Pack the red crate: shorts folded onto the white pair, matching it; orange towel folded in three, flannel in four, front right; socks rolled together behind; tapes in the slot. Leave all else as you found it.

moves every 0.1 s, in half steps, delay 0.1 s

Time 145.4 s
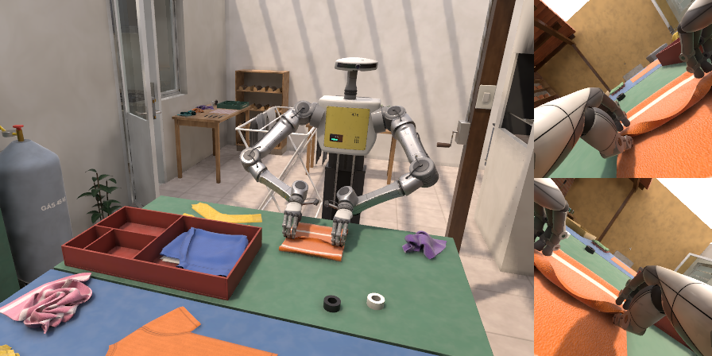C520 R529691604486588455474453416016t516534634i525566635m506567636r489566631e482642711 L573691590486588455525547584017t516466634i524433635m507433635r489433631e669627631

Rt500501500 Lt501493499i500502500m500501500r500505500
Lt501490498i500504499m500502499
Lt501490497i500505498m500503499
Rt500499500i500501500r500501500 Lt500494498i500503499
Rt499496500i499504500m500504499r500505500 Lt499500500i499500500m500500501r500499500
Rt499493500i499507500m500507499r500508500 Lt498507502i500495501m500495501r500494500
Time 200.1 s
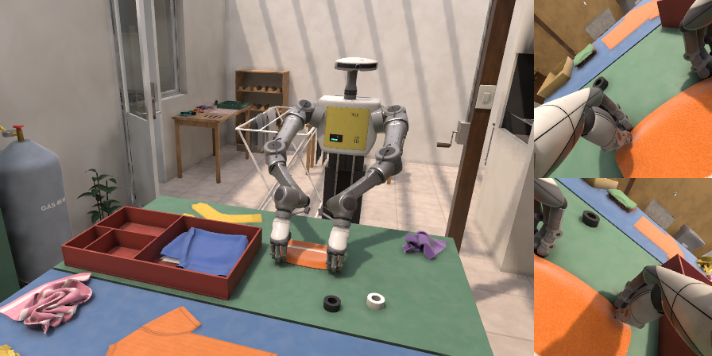C520 R517693564503599510471510405000t517544634i525559635m506558636r489555632e511620671 L563692551503599510529490595000t517457634i525441636m506440636r489444632e631614630

R502474510t501505500i500495500m500495500 L506472509t501495500m500506500
R504472511i500494499m500495500r500499500 L506470511t501494500i499505499m500505500
R504472511t501507498i499495499m500497499 L507472513t501493499m500501500
R504472511t502521492i497488495m500493496 L505472513t502480492i497512496m500505497
R504472511t500501499i499499499m500501499r500504500 L504472511t504468485i495519492m499509495
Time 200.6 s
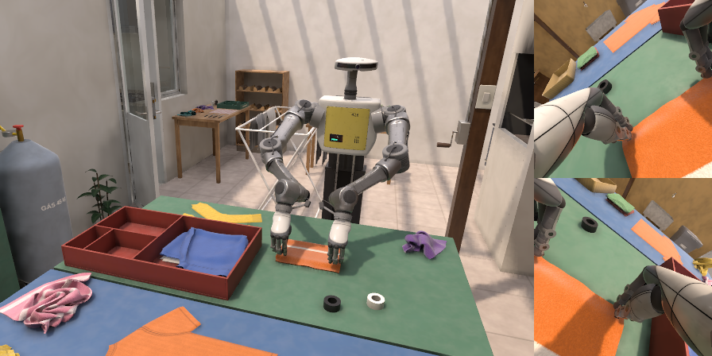C520 R518686566503599510471510405000t518546635i526556636m507553636r489551631e505617673 L563686552503600509529490595000t518454636i526445636m506446636r489448632e638610627

R503474514 L505472513t500501499i499501499m500499499r500496500
R505474515 L505474515i499500499m500498500
R505474515t501506498i499496499m500499499 L506474517t500502500
R506474517500500500500t501506498 L506474517t500498499m501500501
R506476517t500502499i499497499m500500499 L508474517t501496498m500501500e511484496
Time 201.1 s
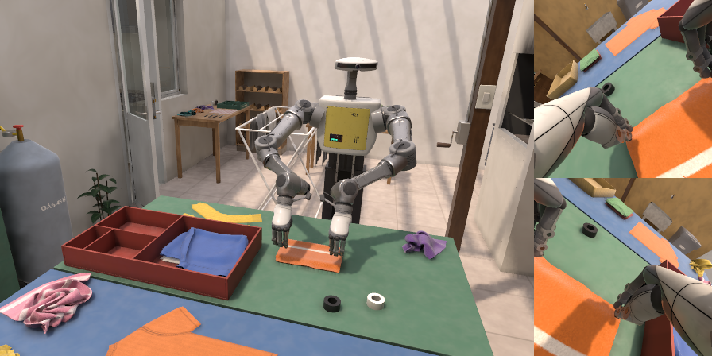C520 R519679569503599510471510405000t518546635i525556636m507554635r489555631e500615675 L564679555503600509529490595000t517457635i525447635m506445635r489445632e644606625

R506476519498500500500 L508476519498500502500t501497499e517484492
R506478519t500503499 L506478519t501496499
R506480517t500504499i499497499m500499500 L506480517t501495499i500499500
R505482513t500505499e496488499 L505482515t501496499i501498500
R504488511 L504488511
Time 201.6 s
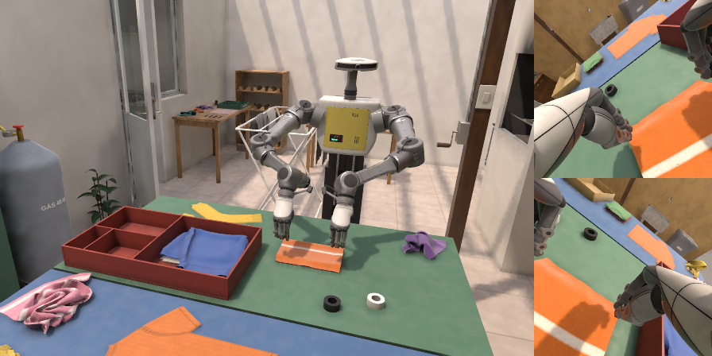C520 R520674573502600508471509405000t518545635i525556636m507555635r489555631e495613678 L565674559502600508529492595000t517457635i525447635m506446635r489445632e650602623

R504492507t500503499i500497499 L502492508t501497499
R503496505t500502499i500497499 L503496505t501498499
L503498503i500497500
Rt500503499 Lt501497499
Lt501496498i500498500
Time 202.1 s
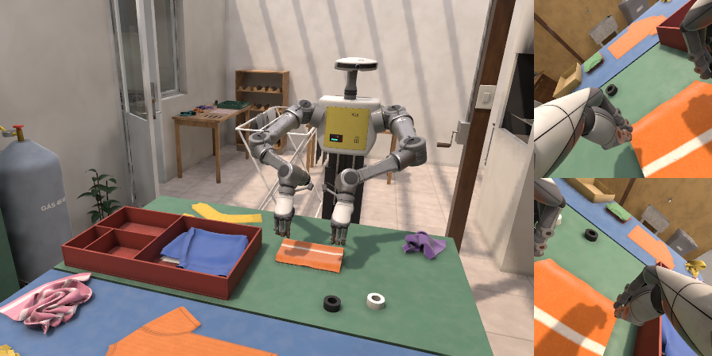C520 R520673574503600509471509405000t518545635i525556636m507554635r489555631e494613679 L566673560502600509529491595000t517457634i525447635m506446635r489445632e650601623

Rt500504499 Lt501495498
Li501499500
L500498502
Rt500503499
L500498502i500498500
hold
hold
Li501498500
hold
Lt501496498
Li501497500
Li501497500
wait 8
Lt501497499
Li501497500
hold
hold
hold
hold
hold
hold
hold
R501498504
R501498506 L501498506 B501500500
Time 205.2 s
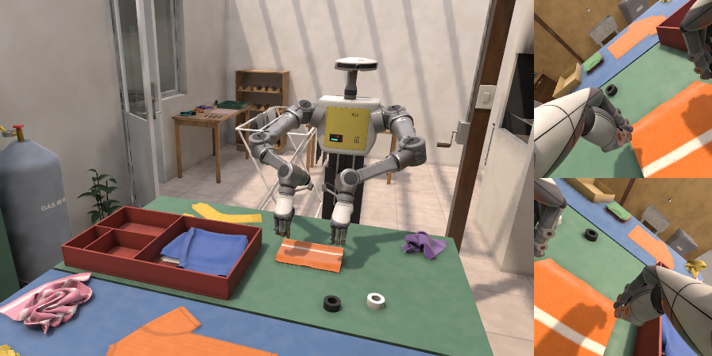C520 R520673574503600509471509405000t518545635i525556636m507554635r489555631e494613679 L566673560502600509529491595000t517457634i526447635m506446635r489445632e650601623

R502498508 L504498507 B503500500
R504498509 L504498509 B504500500
R504498511 L504500511 B505500500
R505498515 L505498515 B506500500
R506496517 L508496517 B508500500
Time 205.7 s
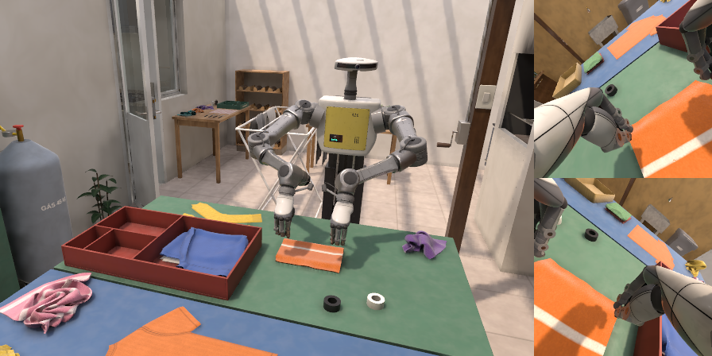C520 R520673575502600509471509405000t518545635i525556636m507554635r489555631e492613678 L566673561502600509529491595000t517457634i526447635m506446635r489445632e651601621

R508498519 L506498519i501496500 B509500500
R509498521 L507500521i501496500 B510500500
R507498523 L507500525i501497500 B511500500
R507498525 L510498527 B512500500
R508498529 L510498527 B513500500
